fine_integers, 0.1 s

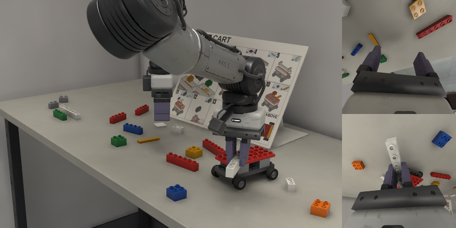R 325 -179 105, 0 0 -100, -99 14 0, 15. L 103 73 114, 0 0 -100, 25 -97 0, 80. Base. Camera 404 -1137 488, -21 93 -29, 97 22 0
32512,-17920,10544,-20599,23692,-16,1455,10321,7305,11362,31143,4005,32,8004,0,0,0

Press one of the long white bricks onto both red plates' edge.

33111,-14857,11288,-18109,25652,-23,0,4965,10884,11247,31361,1402,43,8004,-9,9,2
